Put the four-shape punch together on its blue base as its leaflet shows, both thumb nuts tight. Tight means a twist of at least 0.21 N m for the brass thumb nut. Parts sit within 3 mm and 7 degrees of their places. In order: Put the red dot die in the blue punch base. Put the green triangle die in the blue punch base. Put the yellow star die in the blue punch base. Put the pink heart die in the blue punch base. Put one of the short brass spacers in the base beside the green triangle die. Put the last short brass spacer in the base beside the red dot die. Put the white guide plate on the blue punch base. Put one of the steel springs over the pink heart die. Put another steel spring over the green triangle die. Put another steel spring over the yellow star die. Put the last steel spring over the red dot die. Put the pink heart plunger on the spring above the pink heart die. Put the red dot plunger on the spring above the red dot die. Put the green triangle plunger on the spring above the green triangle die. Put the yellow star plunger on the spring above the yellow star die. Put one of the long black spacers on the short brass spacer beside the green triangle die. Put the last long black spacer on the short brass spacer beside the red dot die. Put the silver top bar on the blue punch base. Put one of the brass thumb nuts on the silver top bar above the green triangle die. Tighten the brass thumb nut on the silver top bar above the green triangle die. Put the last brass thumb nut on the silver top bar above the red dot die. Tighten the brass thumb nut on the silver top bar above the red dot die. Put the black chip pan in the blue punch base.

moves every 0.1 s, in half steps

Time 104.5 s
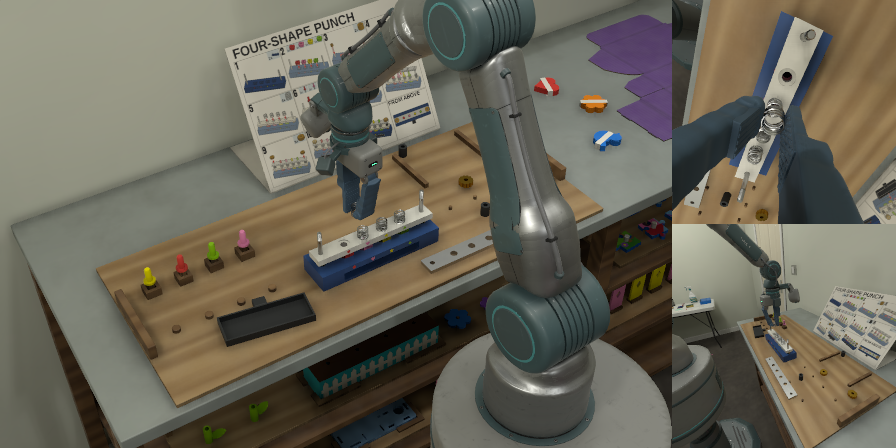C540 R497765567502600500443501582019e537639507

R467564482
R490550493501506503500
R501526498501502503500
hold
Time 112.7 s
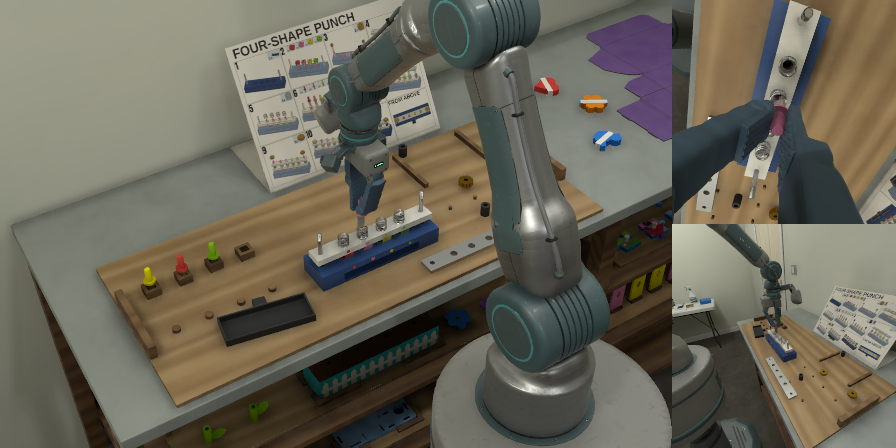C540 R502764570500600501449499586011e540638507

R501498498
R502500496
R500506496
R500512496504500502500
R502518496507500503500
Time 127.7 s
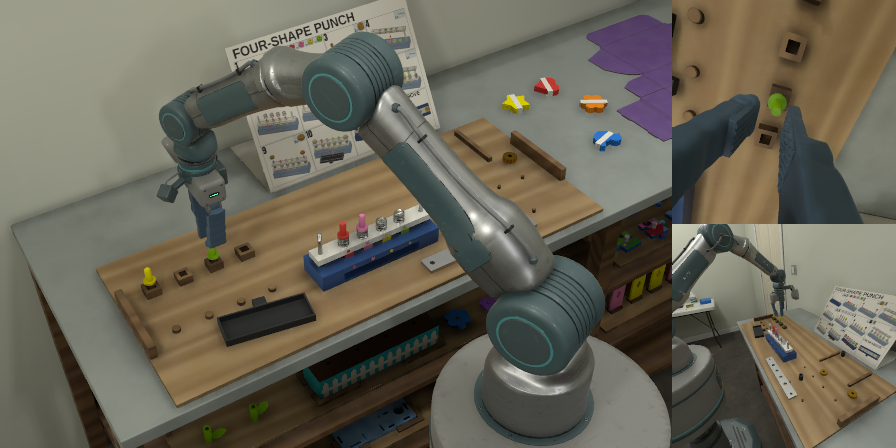C540 R434775568500600500449500586024e501665517

R503514499
R503528499
R503534499
R503530499
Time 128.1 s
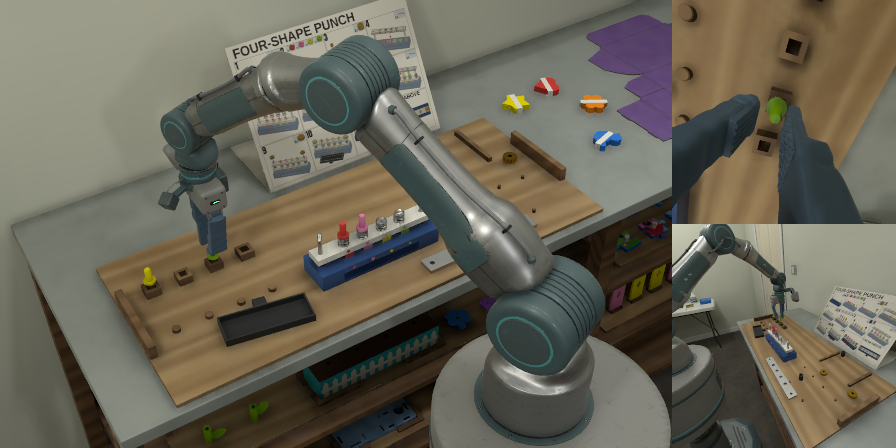C540 R434779568500600500449500586024e499667518

R504522497
R504512497500500500476
R504504497
hold
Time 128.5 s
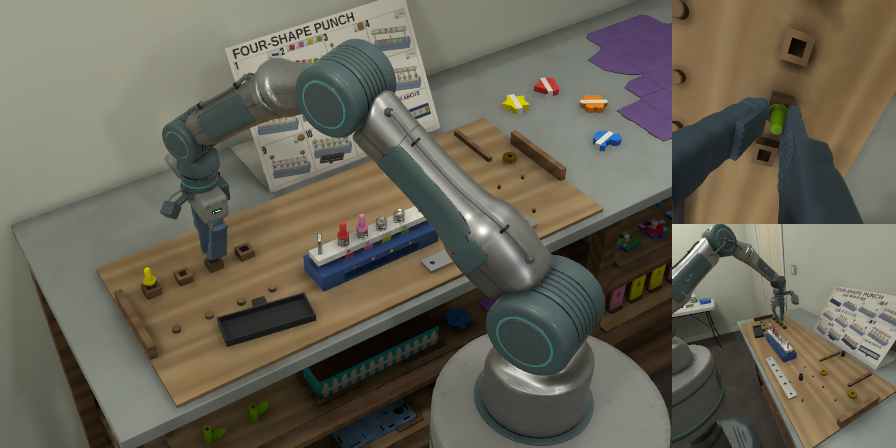C540 R434784568500600500449500586016e498669519

hold
hold
R503494499
R503486499
R504466500
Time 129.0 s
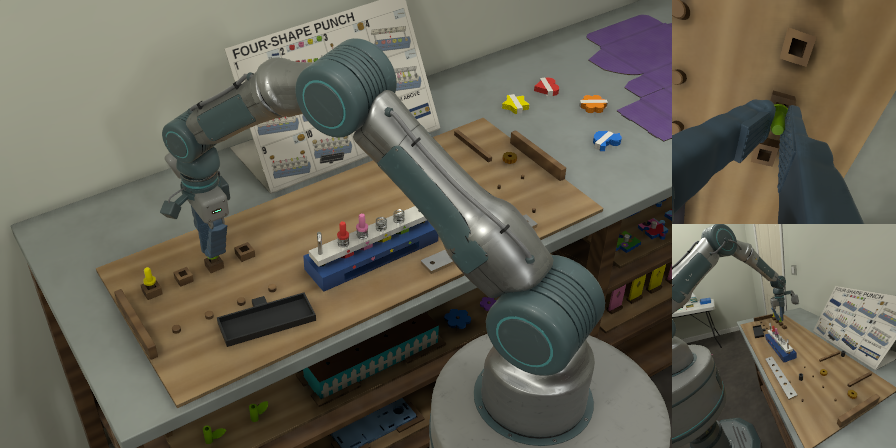C540 R434783568500600500449500586010e498668519

R513446502
R545434508
R583438513
R609452517
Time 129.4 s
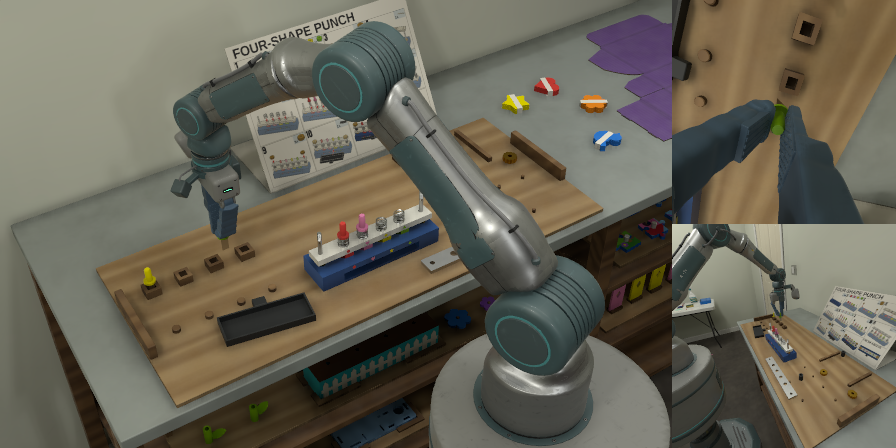C540 R442772569500600500449500586010e507659516

R620468517500500500500
R625478517
R626480518
R626478518
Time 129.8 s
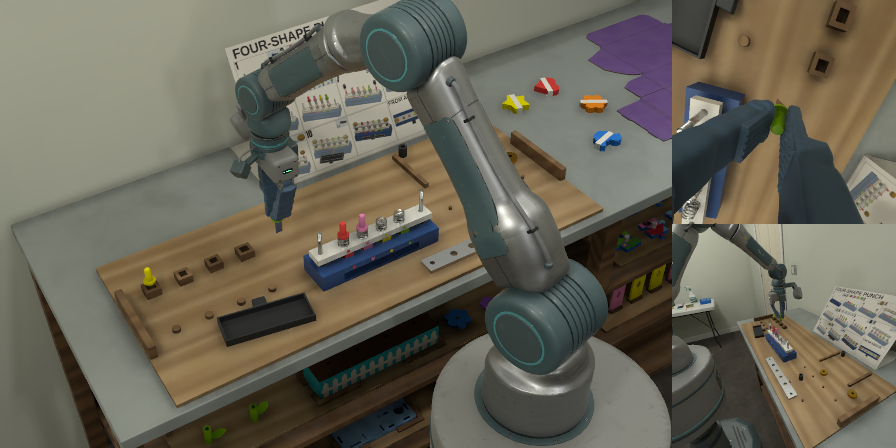C540 R468767572499600500449499586010e522648514

R626478520
R626478518
R626480518501500498500
R626480518
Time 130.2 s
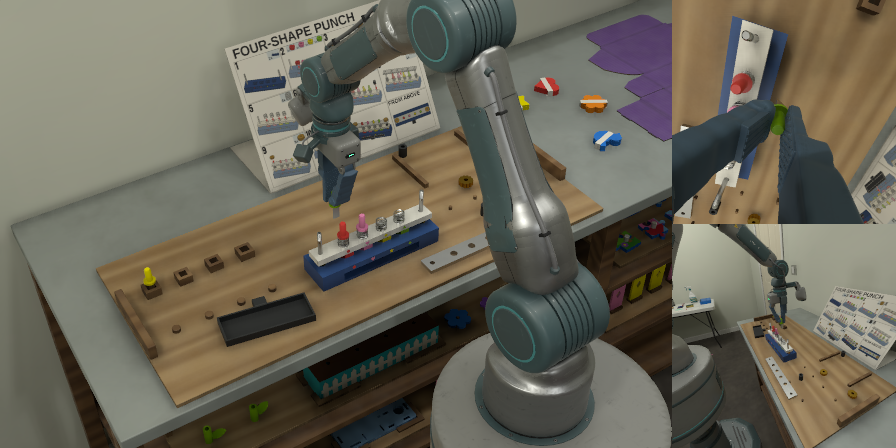C540 R494763576498600500449499586010e536641512

R622480518
R609486517
R591496513
R558512508502500496500
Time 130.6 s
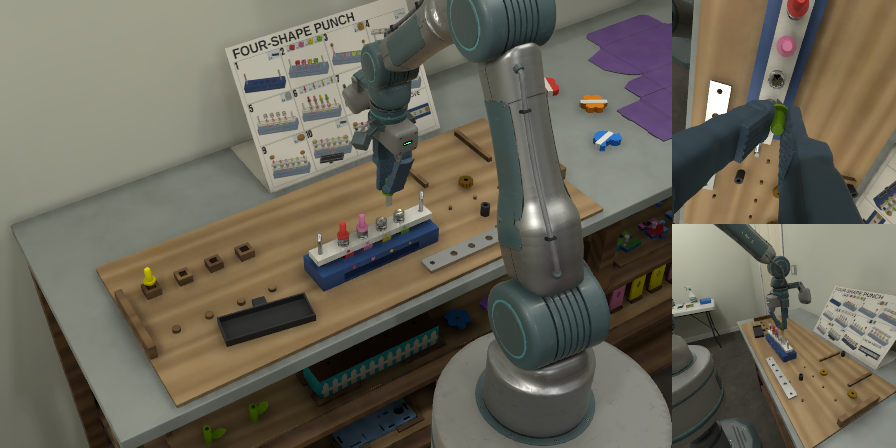C540 R516760579498600500449499586010e546638510

R527522504
R506518501
hold
hold
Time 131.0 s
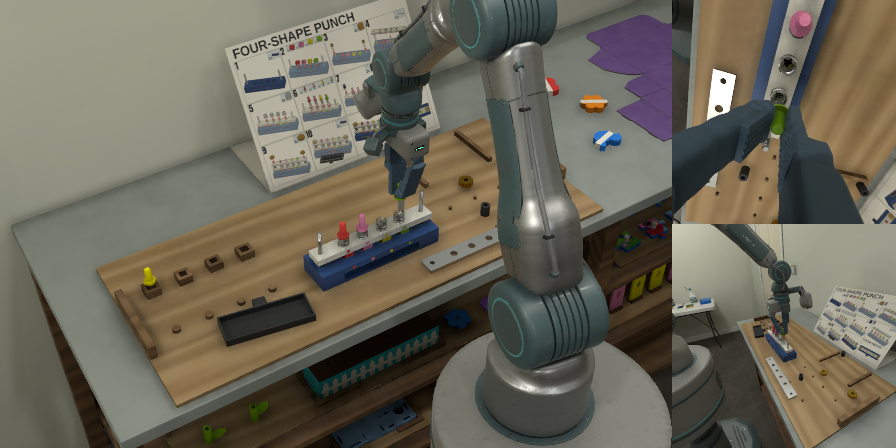C540 R520764580500600501449499586010e547639511

hold
hold
hold
R500498496
R498498495
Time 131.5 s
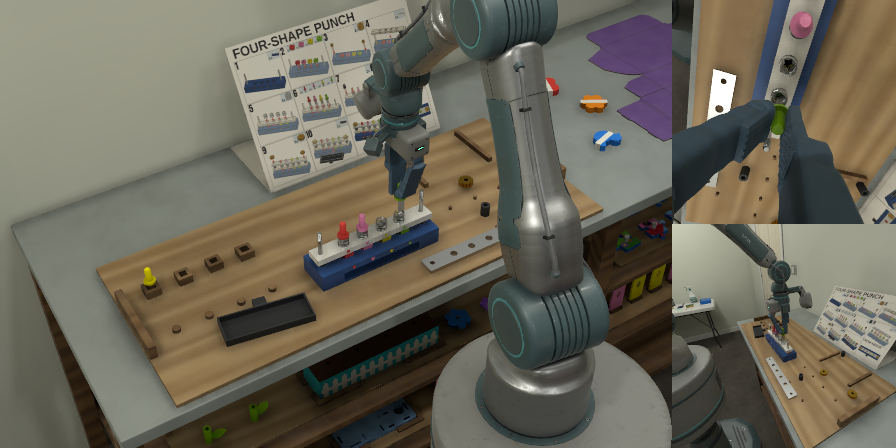C540 R520764580500600501449499586010e547639511

hold
hold
hold
R499502497
R499510497
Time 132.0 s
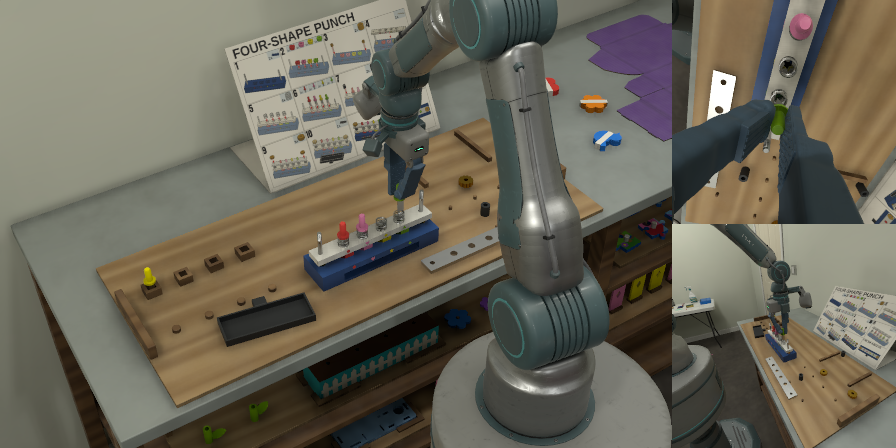C540 R519764580500600501449499586010e547639511

R499516497495500497500
R499520497489500495500
R499518497491500496500
R502516496495500497500
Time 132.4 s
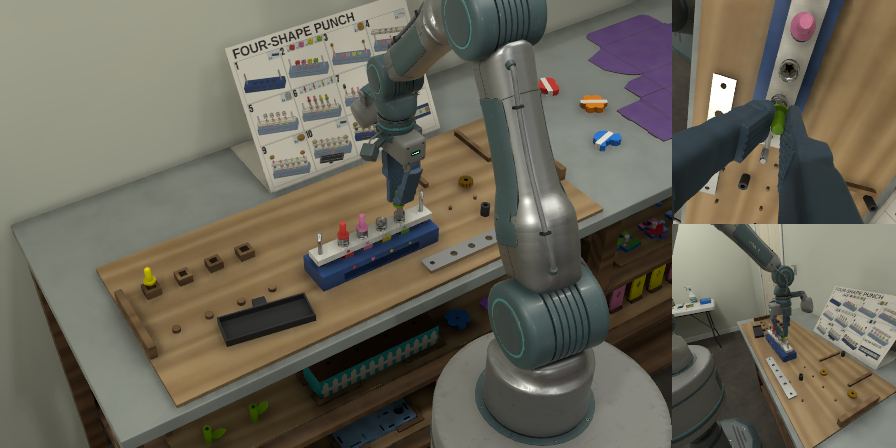C540 R519768580502600495449505586010e544641516

R502510496
R501508498
R498504499
R497500501
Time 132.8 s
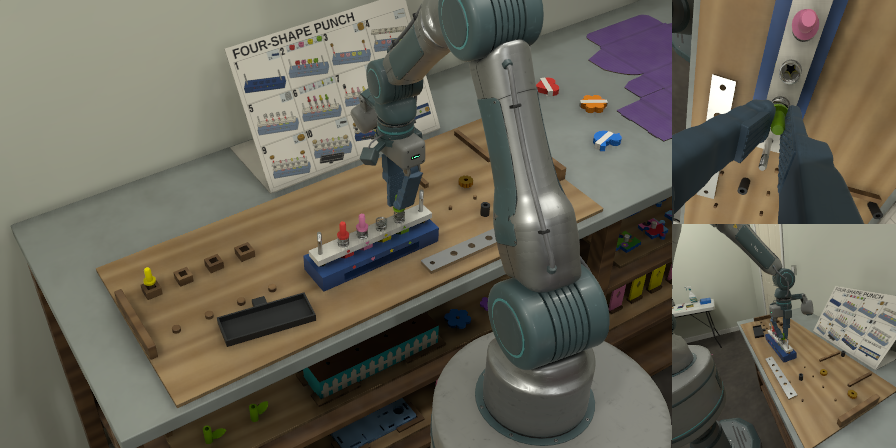C540 R519770580503600494449506586010e544642518

hold
R497500501
R501498498504500502500
R502498496507500503500
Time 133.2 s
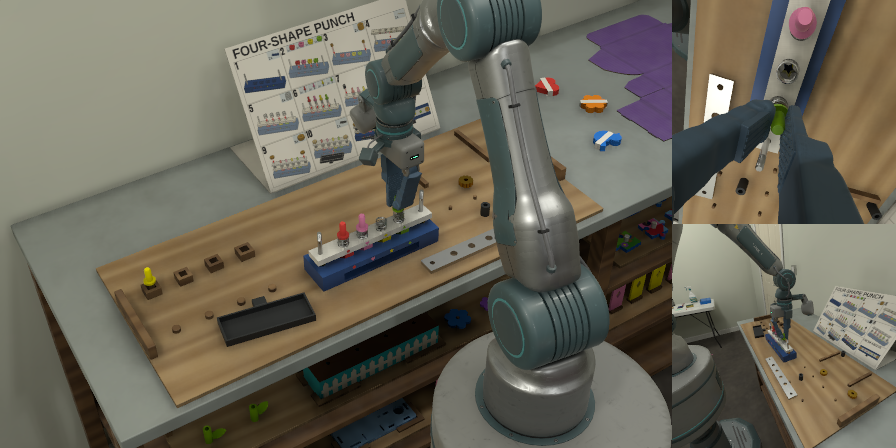C540 R519771580503600495449506586010e544643518

R503498495508500506500
R503500495508500506500
hold
hold
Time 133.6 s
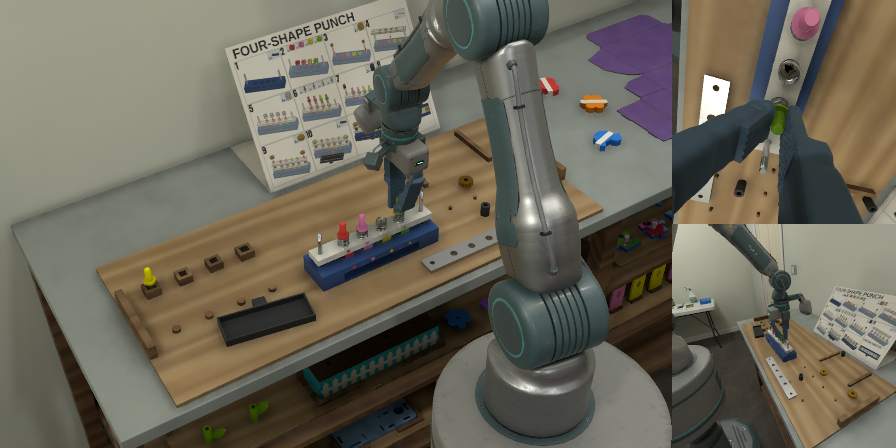C540 R519771580499600501449499586010e545641515

hold
R499502497
R500504496501500498510
hold
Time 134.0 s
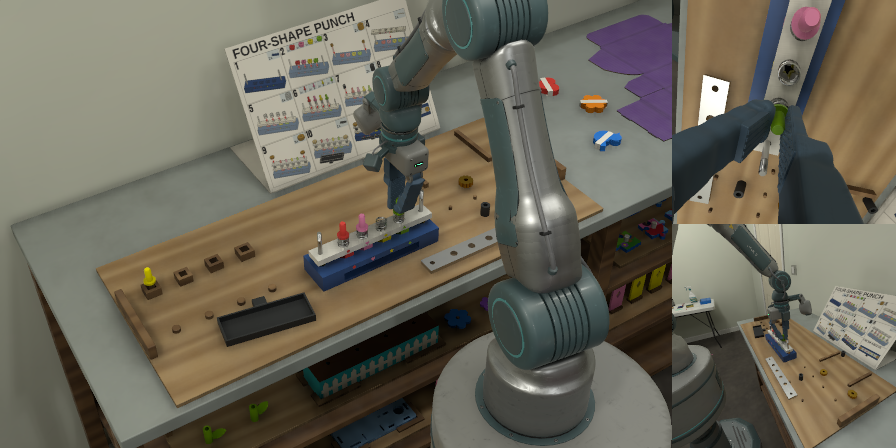C540 R519772580499600500449499586010e545641516

hold
R501498498
hold
R498496499
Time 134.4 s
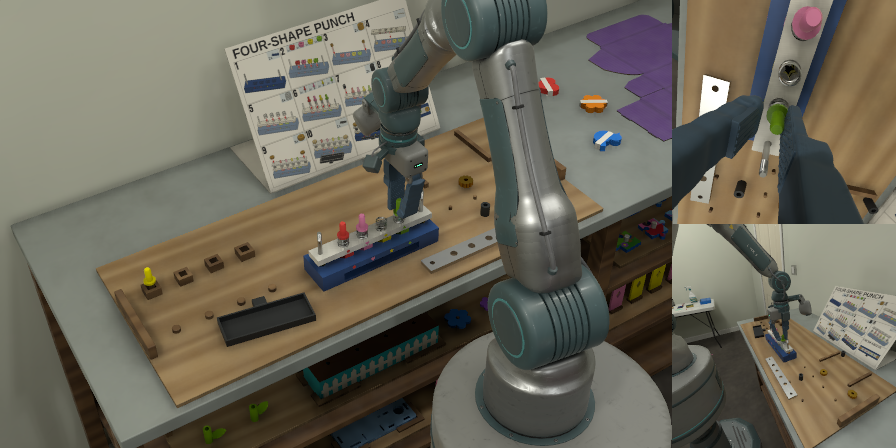C540 R519772580500600501449499586021e545641516

R498490499
R492472498
R481454493500500500503
R440456482
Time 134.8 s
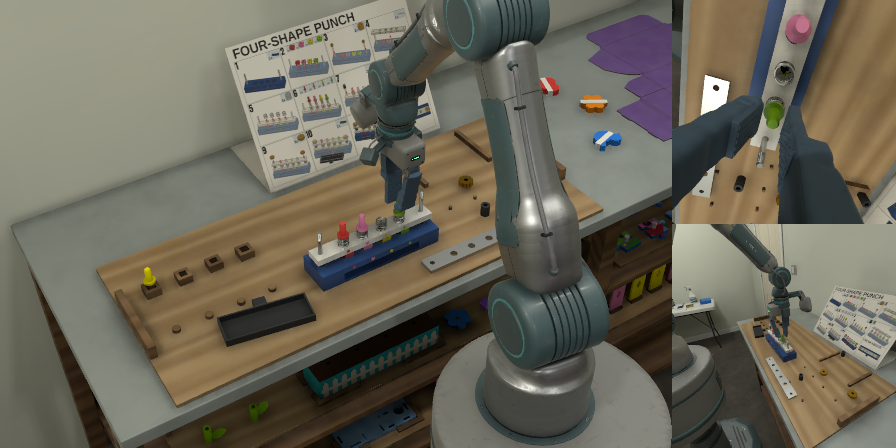C540 R518769580500600501449499586021e545640513

R398472471
R371490465
R365500462
R365504462
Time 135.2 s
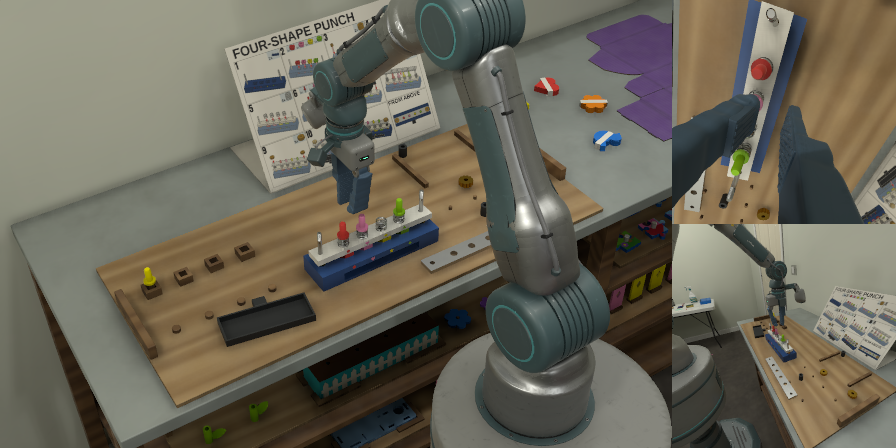C540 R493764574501600501449500586024e535641511

R365504462
R365504462
R365504462
R367504463498500504500
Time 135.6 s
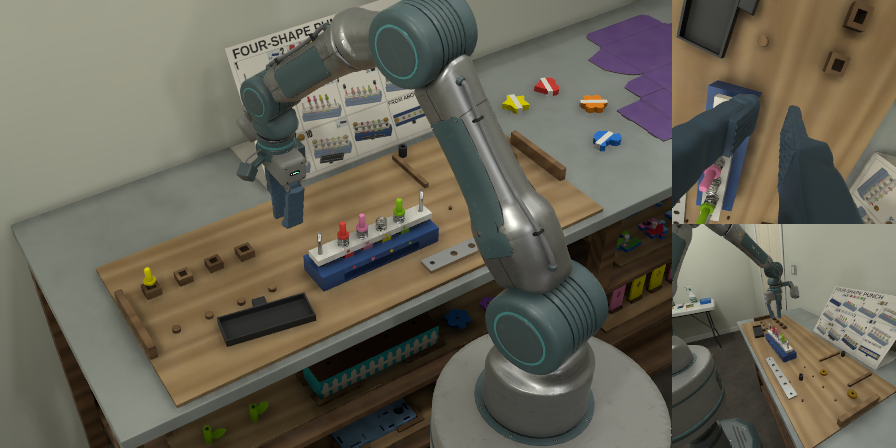C540 R465765567501600501449500586024e521647511

R367506463
R366506465
R366506465
R366504465
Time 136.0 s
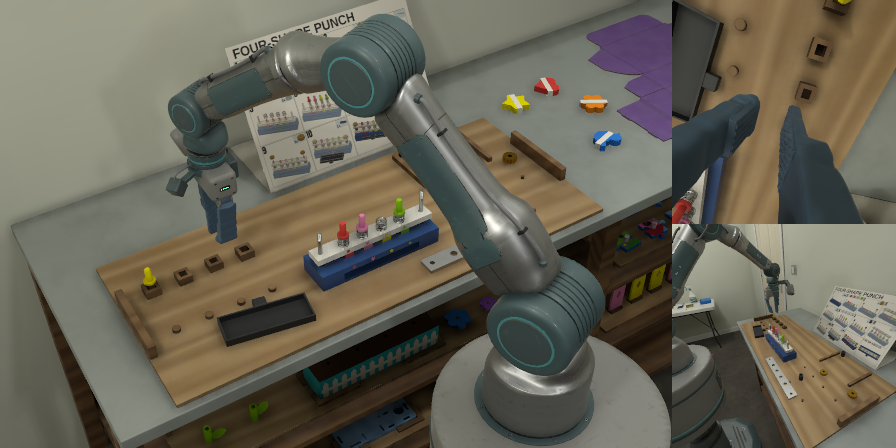C540 R437767560501600500449500586024e505657511

R369506464
R379514466499500502500
R396524472
R434534484
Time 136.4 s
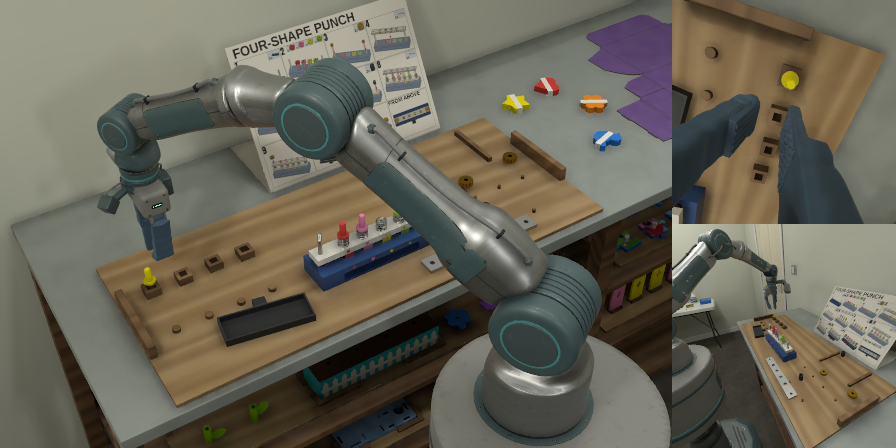C540 R413769554501600500449500586024e489673510

R472540493
R496526500
hold
R503500499
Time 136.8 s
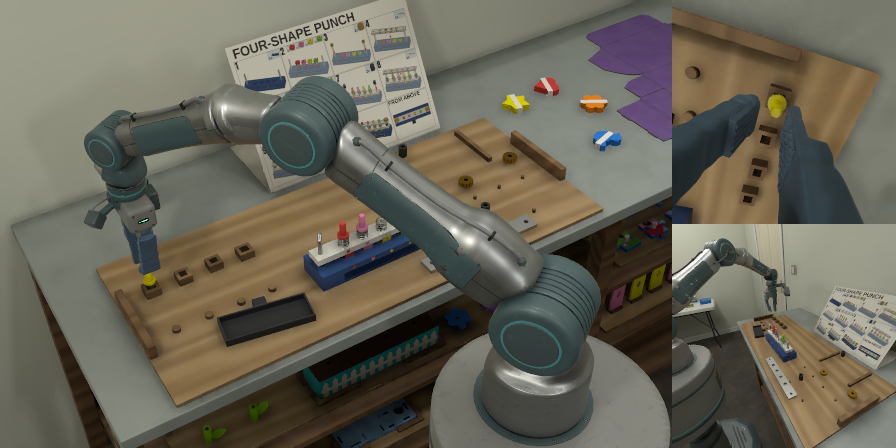C540 R407775552500600500449500586024e486678510

hold
R502500501
R502512501
R503526499
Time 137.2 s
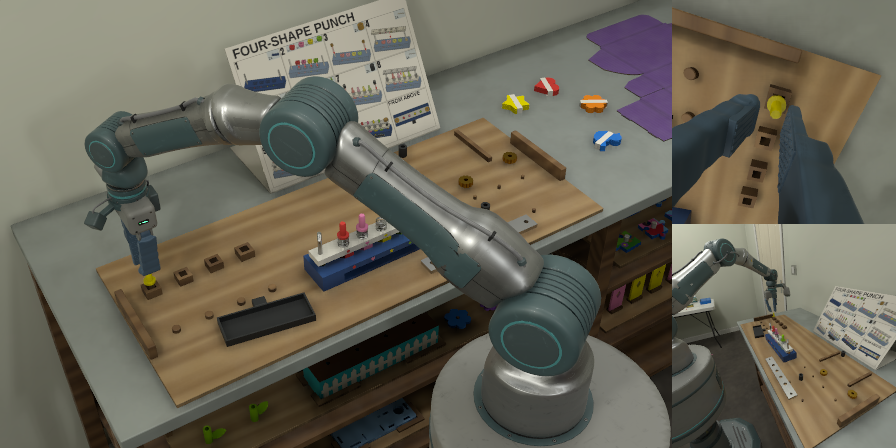C540 R407776552500600500449500586024e485678511

R503532499
R503528499
R505522498
R506514496500500500476
